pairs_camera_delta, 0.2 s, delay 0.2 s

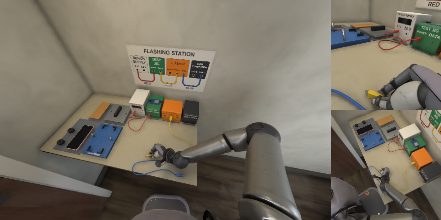R -81 245 602, -65 61 45, -24 -73 64, 0, tips 15 31 105, 14 46 106, 6 37 61, -8 34 54. Base. Camera 623, 0 -67 -75

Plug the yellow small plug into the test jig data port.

position x=+0 y=-14 z=-11 rotation rx=-1.2 ry=+0.1 rz=+0.9 thumb thumb_x=-1 thumb_y=+13 thumb_z=-5 index index_x=+2 index_y=-12 index_z=-5 middle middle_x=+0 middle_y=+0 middle_z=-4 ring ring_x=+0 ring_y=+0 ring_z=-3 | base forward=+0 left=+0 turn_left=+0.0
